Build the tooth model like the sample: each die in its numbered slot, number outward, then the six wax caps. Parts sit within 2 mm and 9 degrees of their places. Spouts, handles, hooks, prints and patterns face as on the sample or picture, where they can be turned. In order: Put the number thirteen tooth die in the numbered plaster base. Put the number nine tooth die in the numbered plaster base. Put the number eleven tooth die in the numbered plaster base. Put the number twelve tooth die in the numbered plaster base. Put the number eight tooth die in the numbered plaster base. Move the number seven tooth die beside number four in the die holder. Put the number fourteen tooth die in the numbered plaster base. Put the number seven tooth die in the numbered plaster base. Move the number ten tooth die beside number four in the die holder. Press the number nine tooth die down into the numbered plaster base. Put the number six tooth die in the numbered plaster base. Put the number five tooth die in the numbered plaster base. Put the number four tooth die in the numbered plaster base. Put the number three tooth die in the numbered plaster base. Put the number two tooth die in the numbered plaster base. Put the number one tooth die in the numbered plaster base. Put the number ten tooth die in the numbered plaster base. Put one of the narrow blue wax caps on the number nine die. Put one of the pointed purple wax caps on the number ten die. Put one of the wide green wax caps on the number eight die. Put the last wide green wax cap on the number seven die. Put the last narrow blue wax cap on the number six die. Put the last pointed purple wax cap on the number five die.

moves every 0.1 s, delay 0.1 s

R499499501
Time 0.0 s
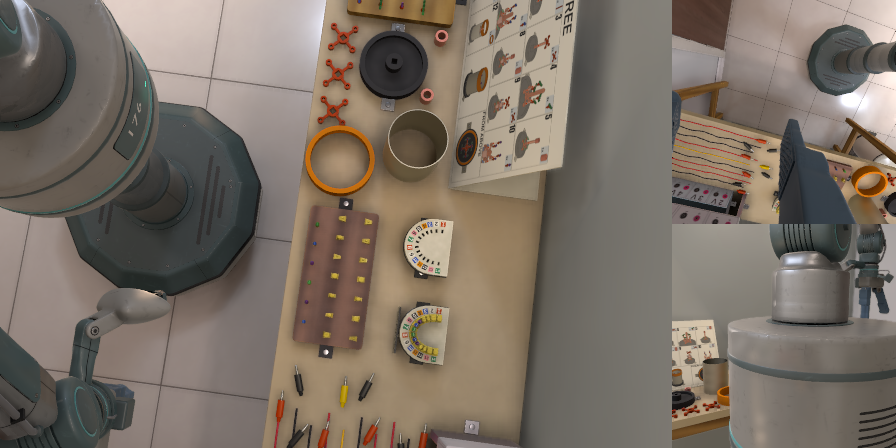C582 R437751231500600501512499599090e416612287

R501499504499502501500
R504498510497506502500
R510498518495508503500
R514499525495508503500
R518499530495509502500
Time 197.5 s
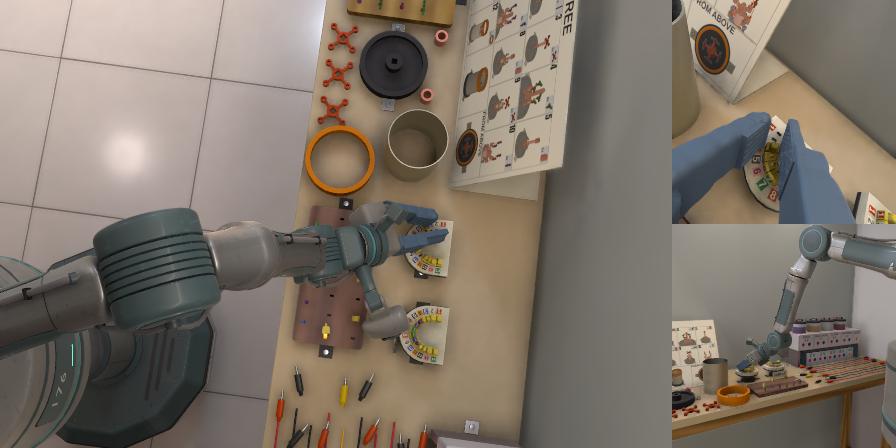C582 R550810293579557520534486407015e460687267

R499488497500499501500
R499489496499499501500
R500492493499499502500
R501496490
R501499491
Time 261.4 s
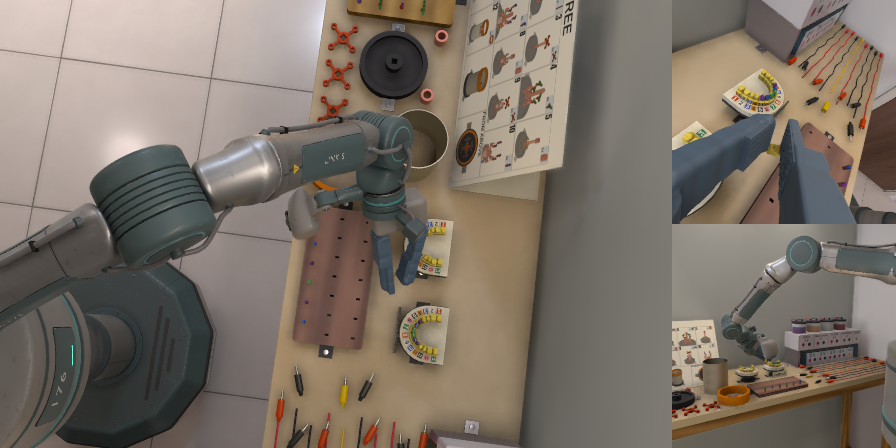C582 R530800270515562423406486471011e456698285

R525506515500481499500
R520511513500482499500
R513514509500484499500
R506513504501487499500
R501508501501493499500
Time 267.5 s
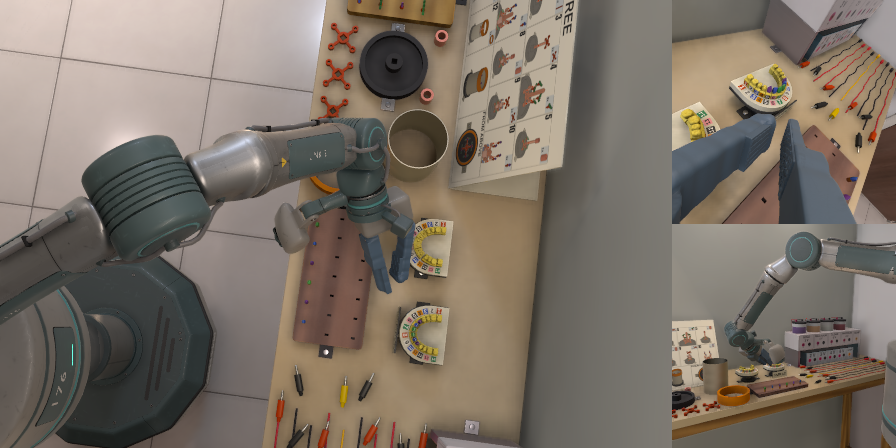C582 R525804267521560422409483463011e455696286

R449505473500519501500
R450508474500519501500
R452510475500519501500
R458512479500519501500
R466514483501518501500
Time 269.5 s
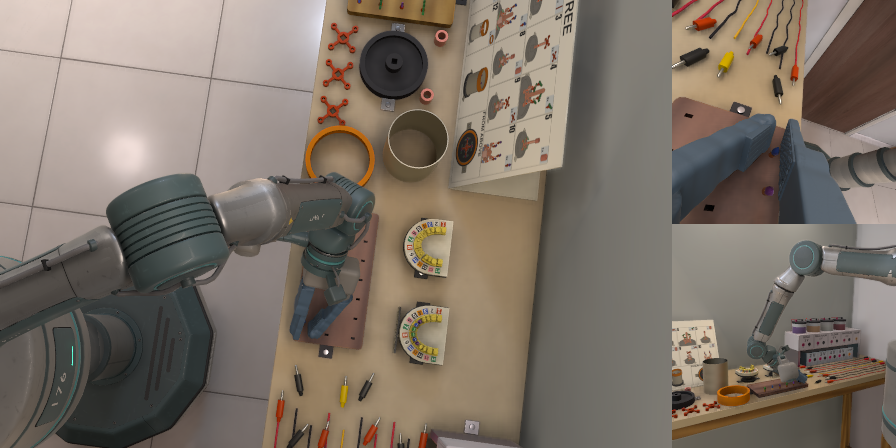C582 R491818250473560424404481519011e460700278

hold
R499499499500500500496
hold
hold
hold
hold
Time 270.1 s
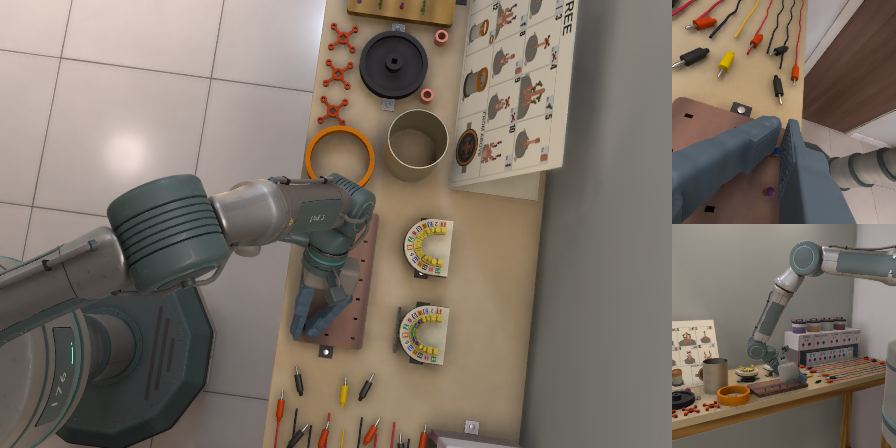C582 R491818250473559424404481519005e460700277

hold
hold
hold
R498499500
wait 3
R499497499
R499494499
R499491499500499500500
R501488501500497500500
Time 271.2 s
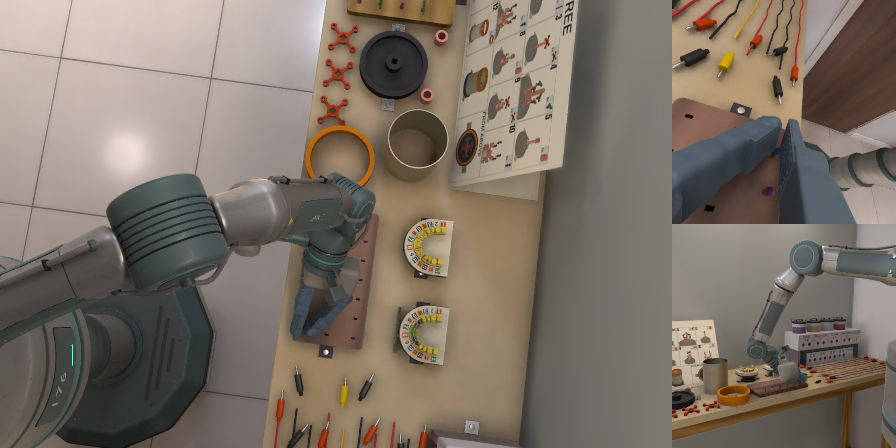C582 R491818250473559424404481519005e460700277

R506484503500494499500
R514482506500492500500
R522481510500491500500
R530482516500490500500
R537483520500489500500
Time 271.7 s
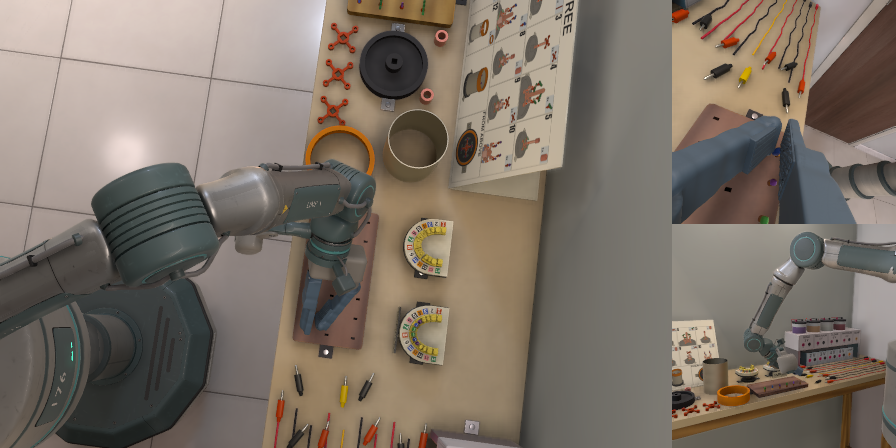C582 R497810253482560422402481508005e457694279

R540486522500490500500
R541489522500491500500
R542491522500490500500
R542493522500490499500
R541495522500490499500
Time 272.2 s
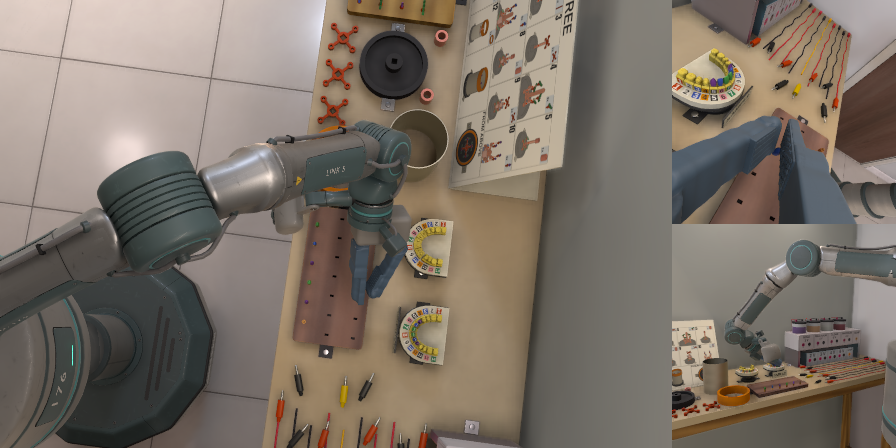C582 R519803266496560420403480490005e457702284

R540498521500489499500
R535500518500489499500
R528502515500490499500
R520505511500490499500
R513507506500490499500
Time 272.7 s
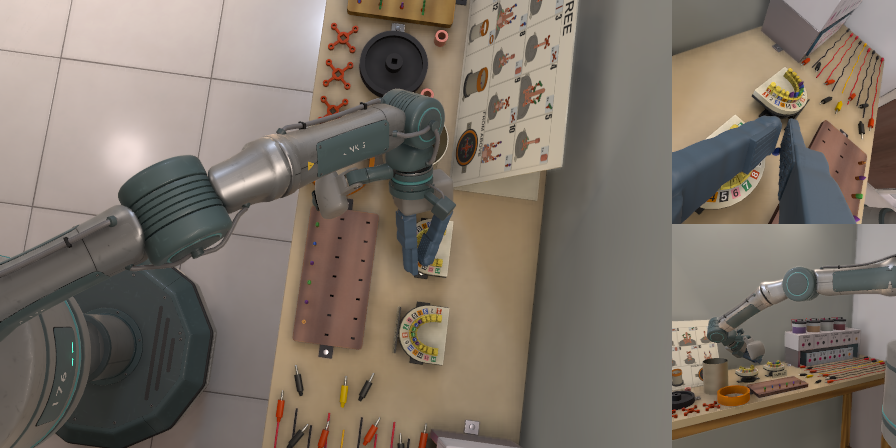C582 R539803277510560421406480473005e457723287

R506504502500493499500
hold
hold
hold
hold
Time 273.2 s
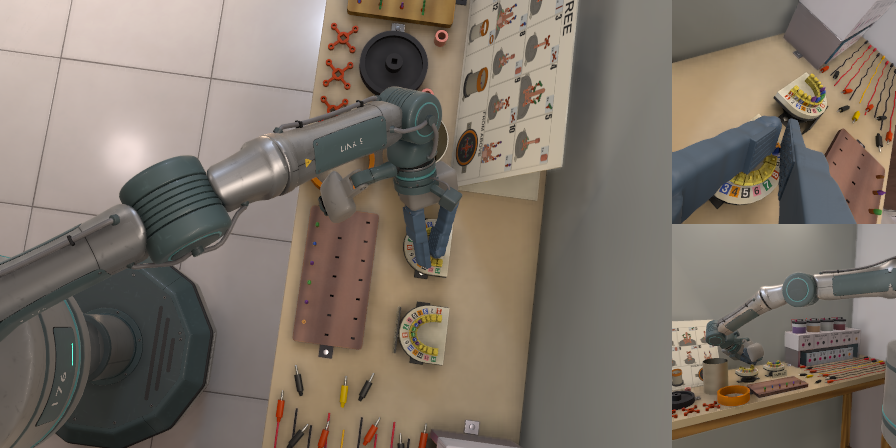C582 R543805279518560422409480464005e457725287

hold
R497497498
hold
R497498498
hold
hold
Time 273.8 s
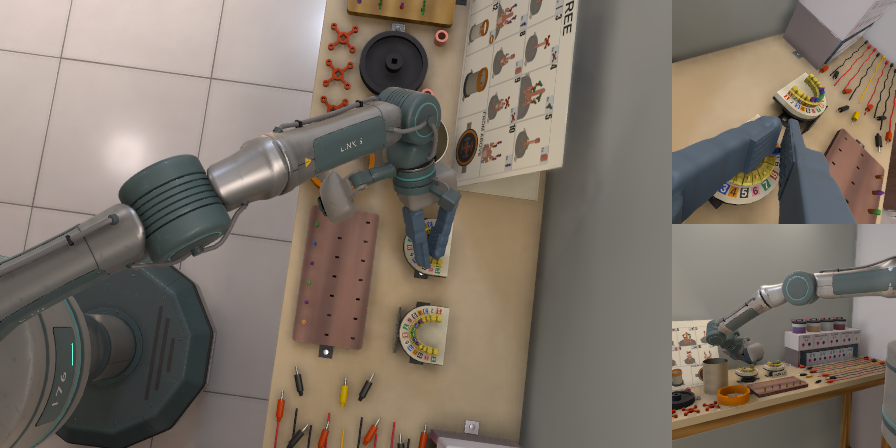C582 R543805279518560422409481464005e457724287

R496503499
R494508499500500501500
R495507499
R497503499
R498501498
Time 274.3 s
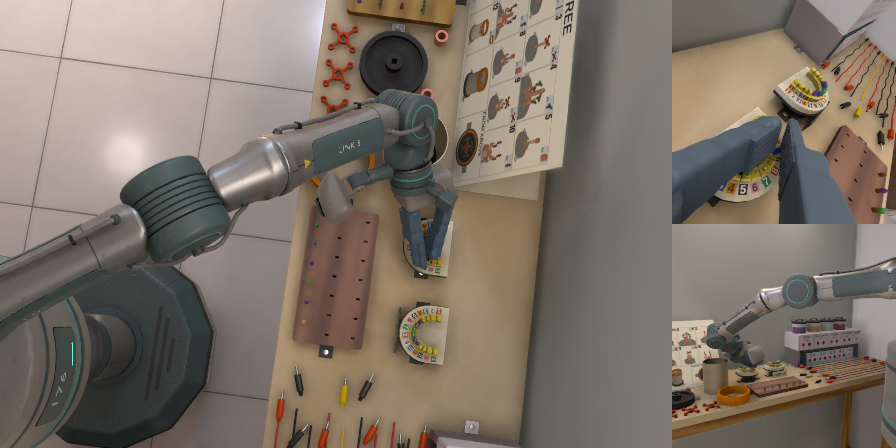C582 R542808279517560422409480464005e456726288

R498501498
R498501498
R497501499
hold
hold
R497498499
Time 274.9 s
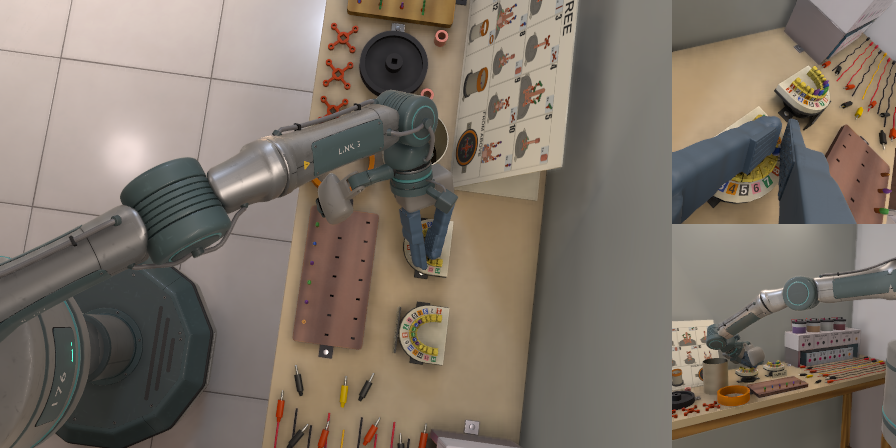C582 R542809279518560422409480464005e456728287

R497496499
R498495498
R498496498
hold
hold
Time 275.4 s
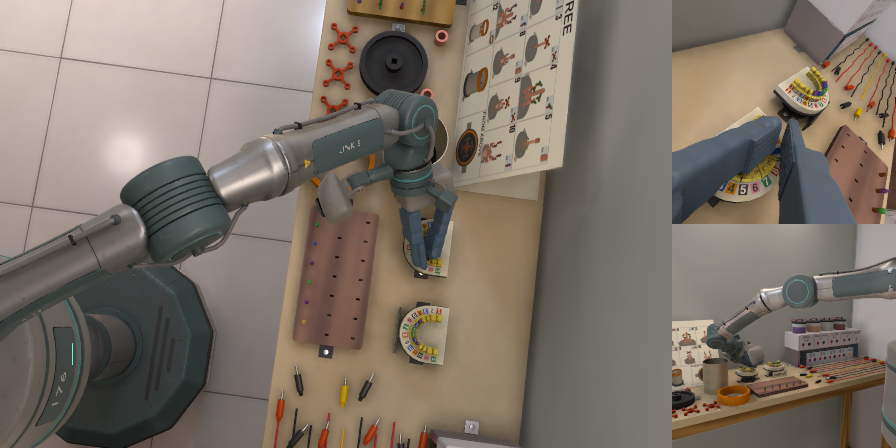C582 R542809279517560422409480464005e456726287

hold
R498499499
R498500499
R497501499
R497501499
R498501499
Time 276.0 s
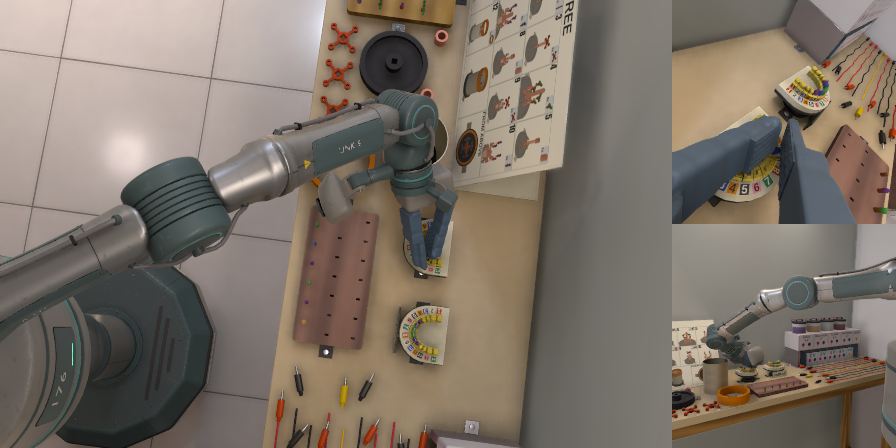C582 R542809279517560422409480464005e456727287

R498500498
hold
hold
R498498498500500499505
hold
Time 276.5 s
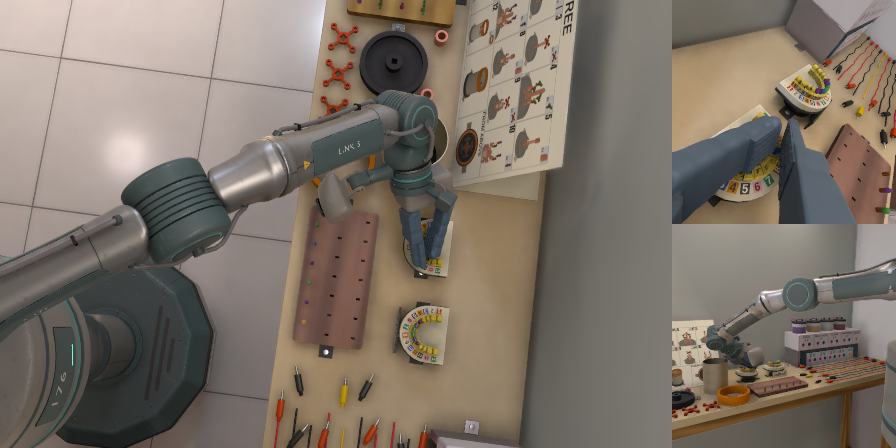C582 R542810279517560422409480464005e456728287

hold
hold
hold
hold
hold
hold
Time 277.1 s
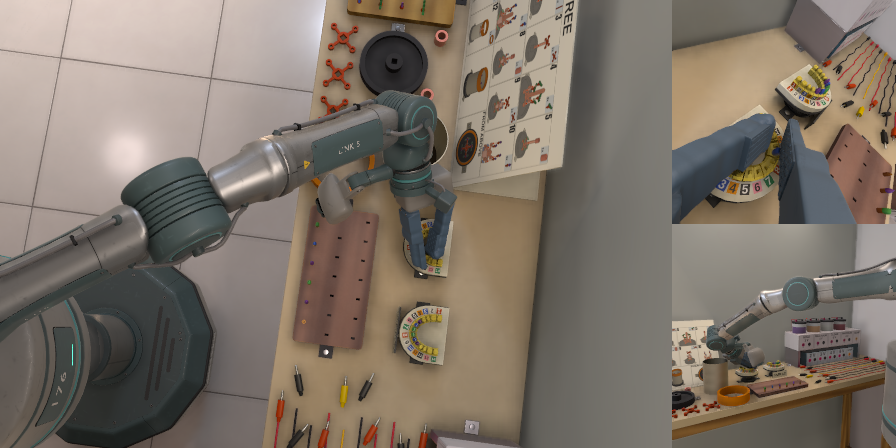C582 R542810279518560422409480464011e456728287

R497498499
R496497498
R496495498
R497491498
R497489499500500499500
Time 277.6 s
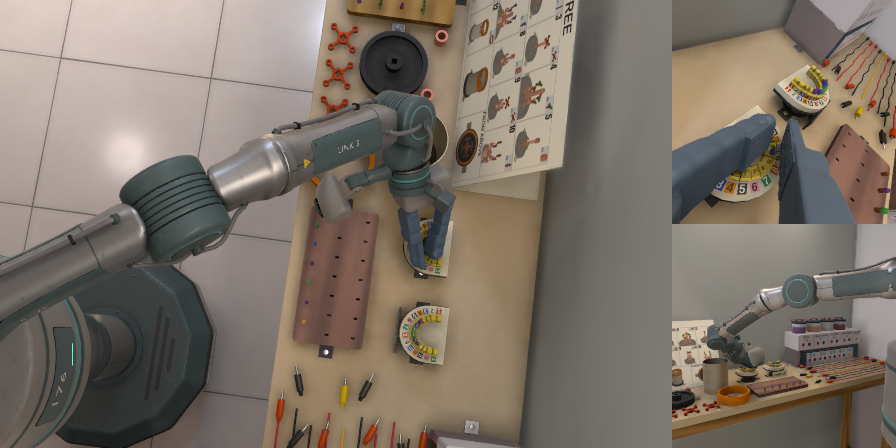C582 R541809279518560422409480464011e456726288

R496489499500500498500
R493492499500500497500
R491494498500500497500
R490497498500500498500
R493500499
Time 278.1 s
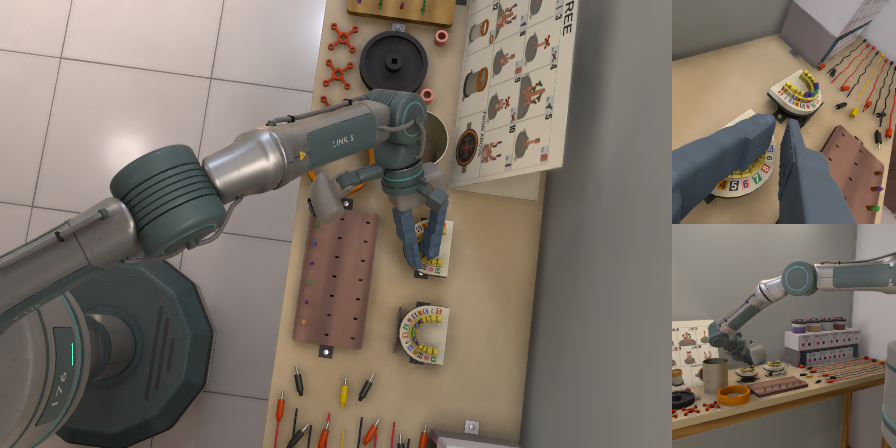C582 R539805279521559422408484464011e456716289

R497502500
R498505499
R499504499
hold
hold
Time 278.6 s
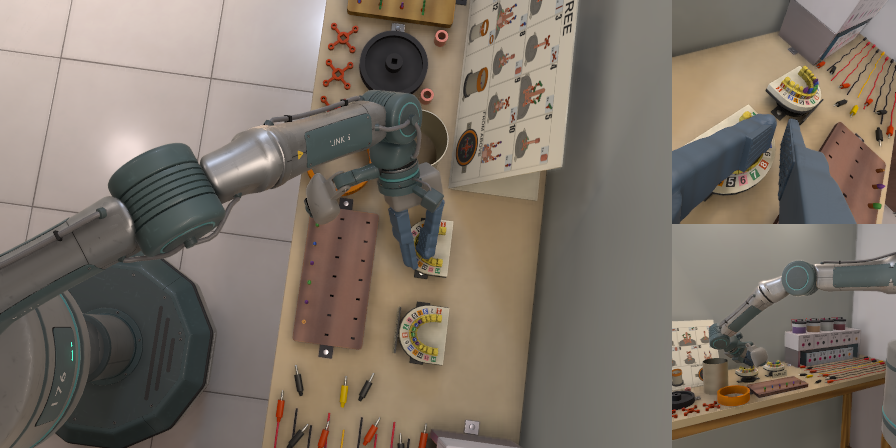C582 R538807279521559422408485464010e456716289

R498503498
R498504498
hold
hold
R497500498
R496496497
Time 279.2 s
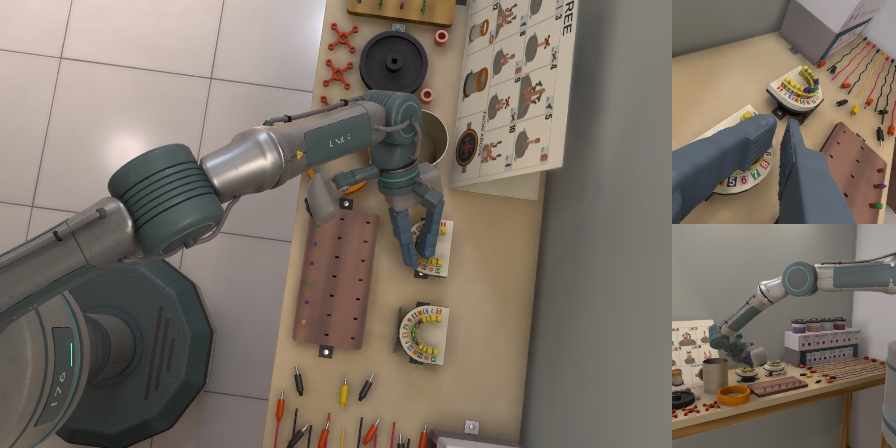C582 R538807279521559422408485464010e456717289

R491492495500504501500
R485489493500509501500
R476490490500512501500
R468493486500512501500
R461496482501512501500
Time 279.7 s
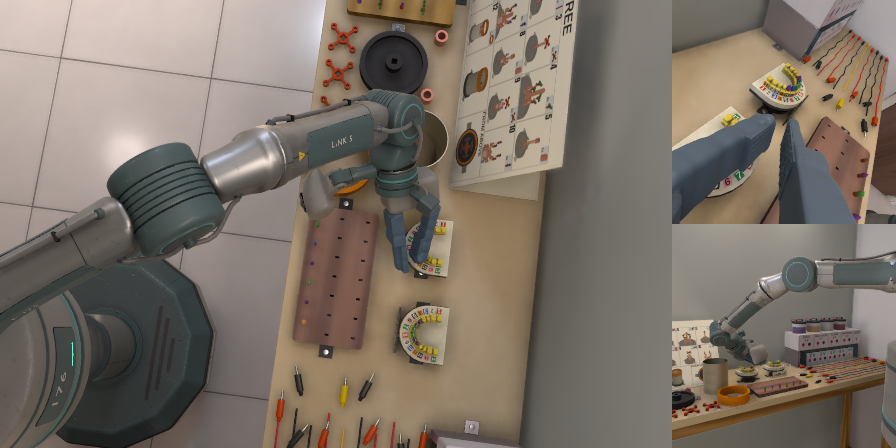C582 R533804276512559420405484474011e456713288

R455499480501512500500
R452502478500512501500
R452505479500512501500
R454509480501512501500
R456512481501512501500
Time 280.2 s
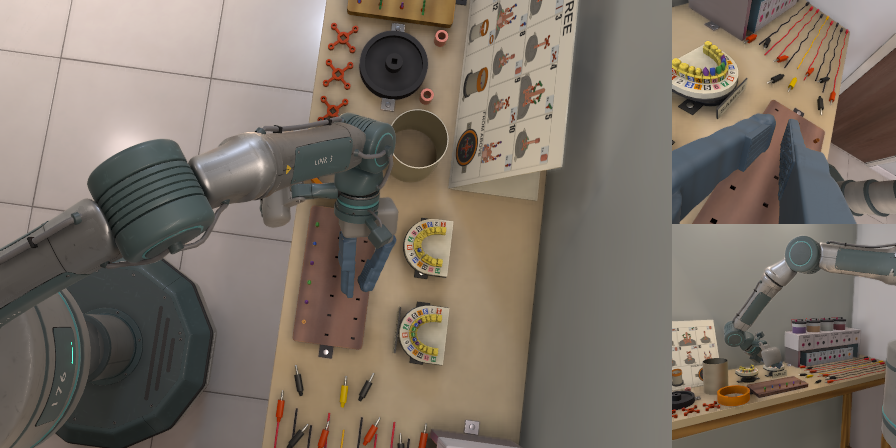C582 R512804267496559420402483492011e455698286

R462514484500512502500
R470515487500512502500
R480515492501510501500
R489513496501508500500
R495507498500505500500
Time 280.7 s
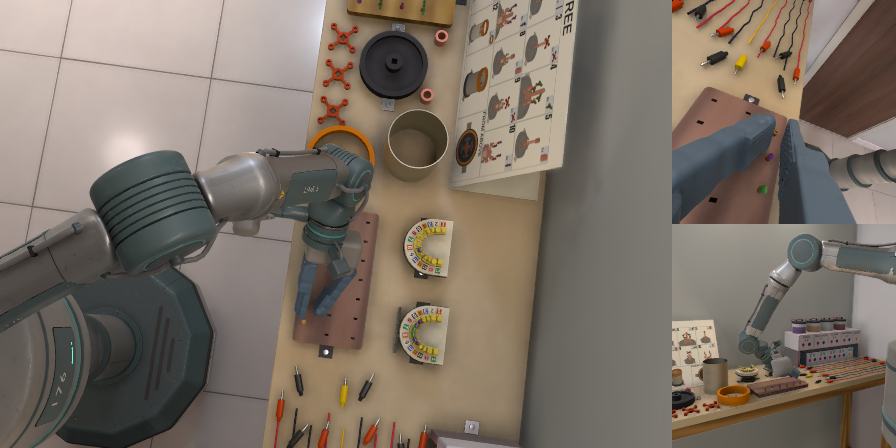C582 R493813258477560423403481514011e457697282

hold
R498499499
hold
hold
hold
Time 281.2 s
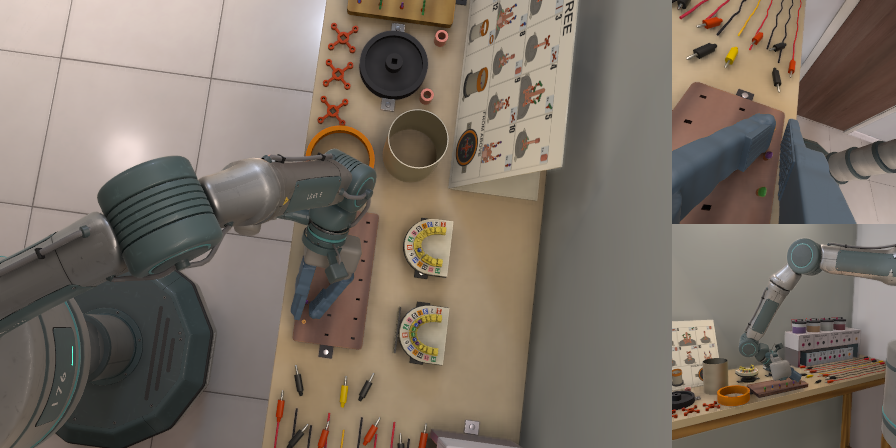C582 R492815258474559424404481519011e458699282

R500499500
hold
hold
R500498499
hold
R499499499
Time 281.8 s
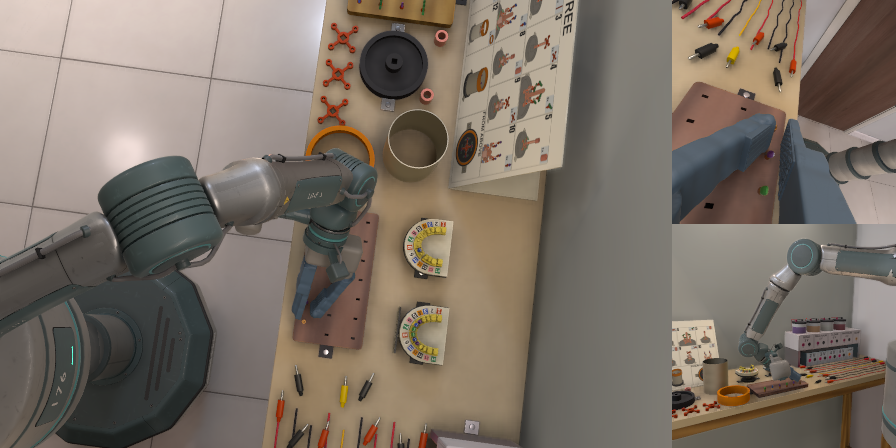C582 R492815258474559424404481519011e458700282

R498501499
R498504499
R499505499
R499505499
R499504499
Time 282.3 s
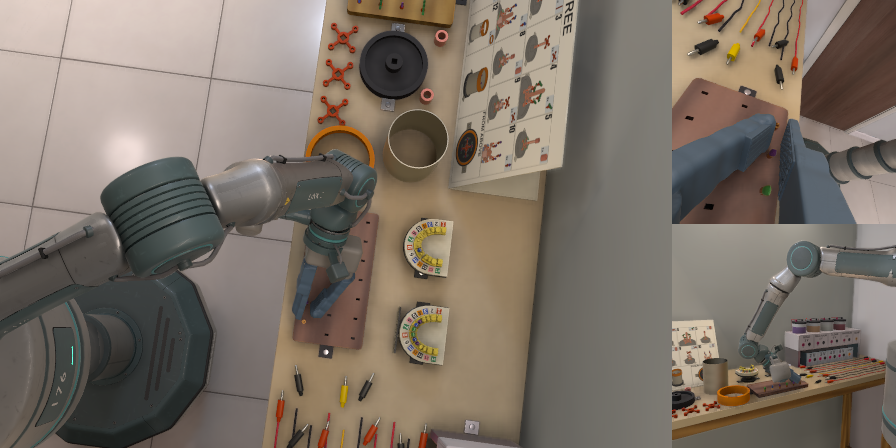C582 R492817258474559424404481519011e458701282

R499503499
R500501499
hold
hold
R499498499500500500496
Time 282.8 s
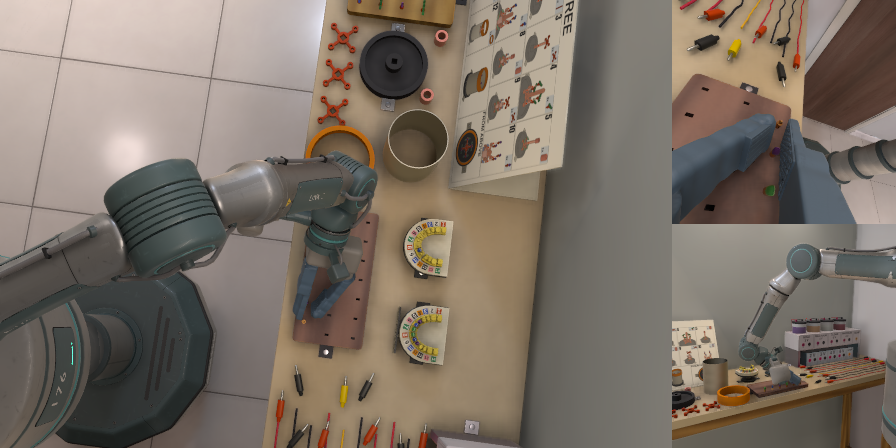C582 R492818258474559424404481519011e458703282

hold
hold
hold
hold
hold
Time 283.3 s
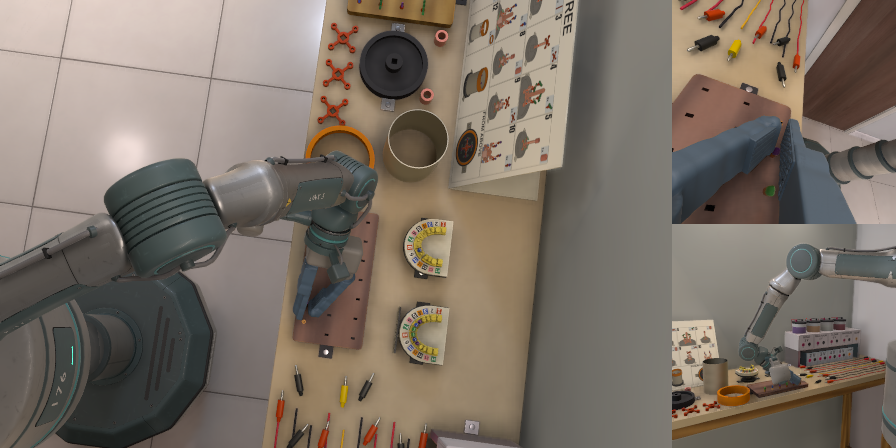C582 R492818258474559424404481519006e458703282

R499498499
R499496499
R499494499
R500492500501499500500
R503487500501495500500
R508482502500490500500
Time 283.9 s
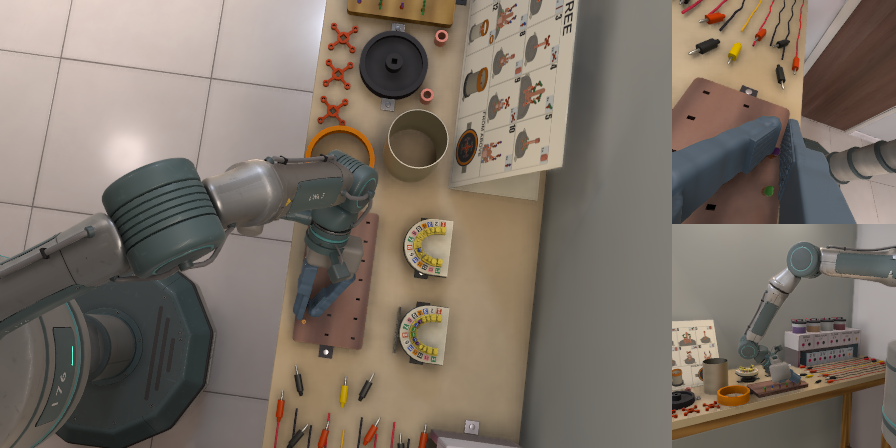C582 R493817258474560424404481518006e458701282

R518479506500486500500
R528479510500484500500
R539481513500483499500
R547484515500483499500
R550487517500483500500
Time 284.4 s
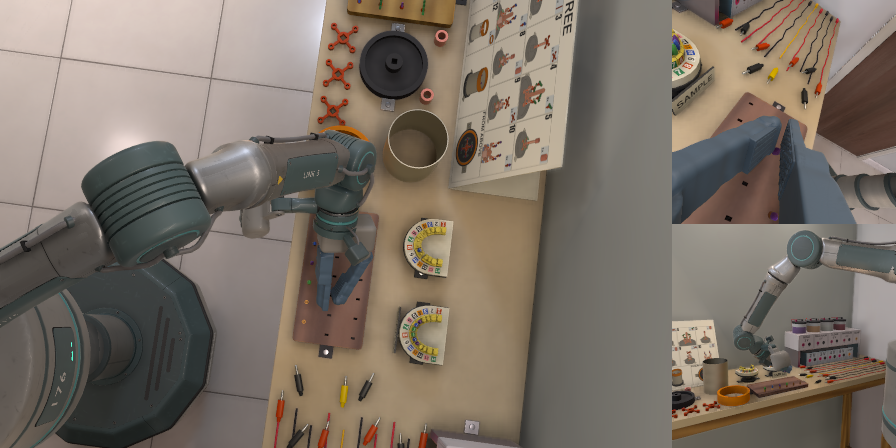C582 R505807263494560420402481493006e455695285

R551489518500483500500
R551492519500482499500
R549495518501482499500
R543499516501482499500
R536502513500483499500
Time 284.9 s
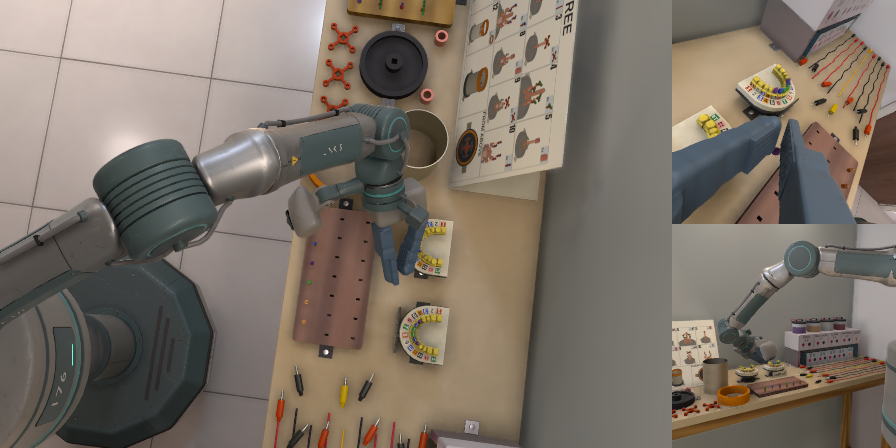C582 R530803272516561422408481466006e456703287

R526505509500483499500
R516506506501485499500
R506504502501491499500
R501501500
hold
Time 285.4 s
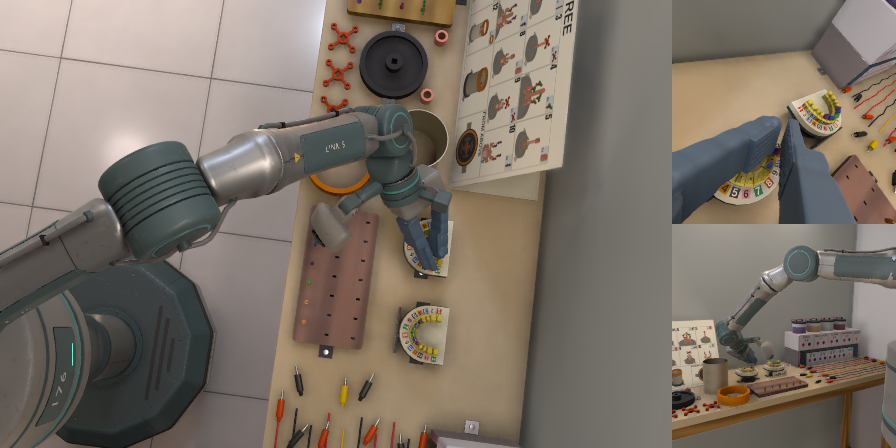C582 R546805278538561431422481441006e456705287

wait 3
R498498499
hold
R498498499
hold
R498498498500499500500
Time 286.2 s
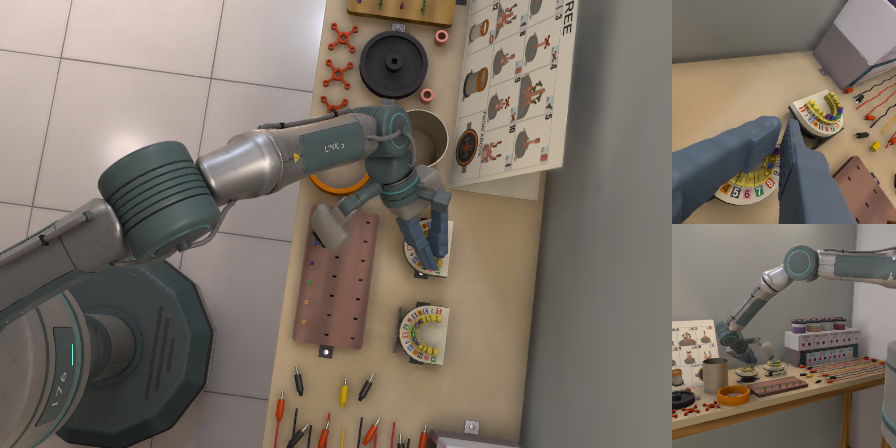C582 R546805278538561431422482440006e456705287

hold
R497500499
R496504499
R496506499500500501500
R497504499
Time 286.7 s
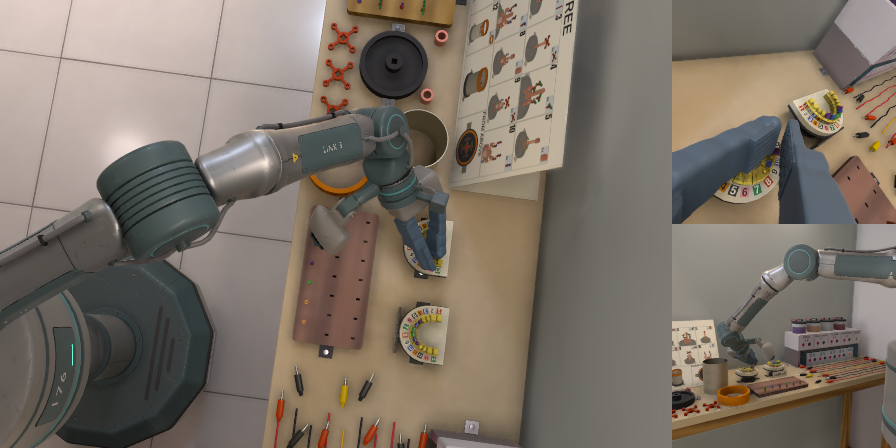C582 R545806278539561431422482440006e456705287

R498502499
R498501499
R498501499
R499501499
R499501499
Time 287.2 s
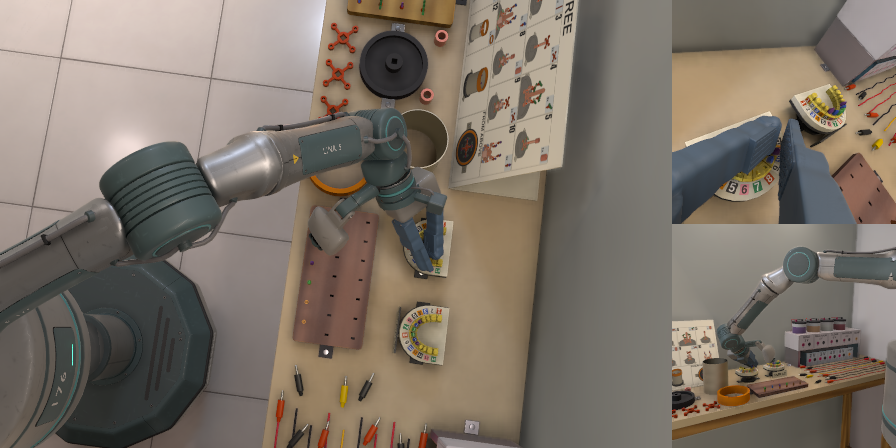C582 R544809278538561431422481440006e456706287

R499501499
R498501499
hold
hold
hold
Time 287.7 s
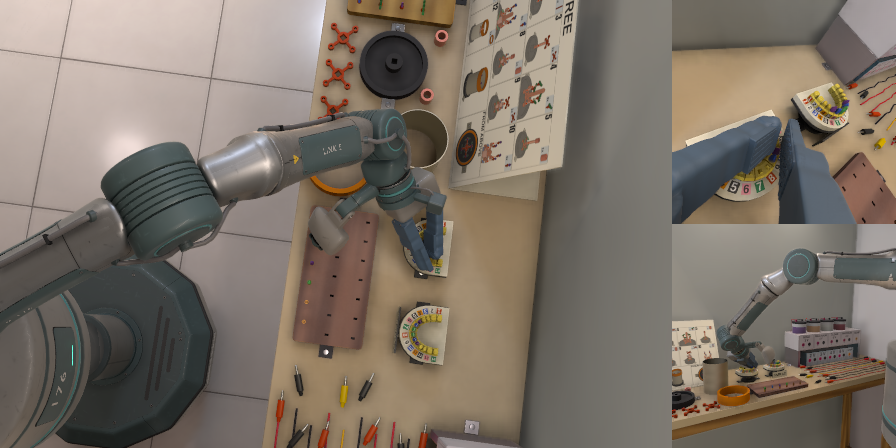C582 R544810278538561431423481440006e456707287

R499499498500500500505
hold
hold
hold
R498497500
R497496499
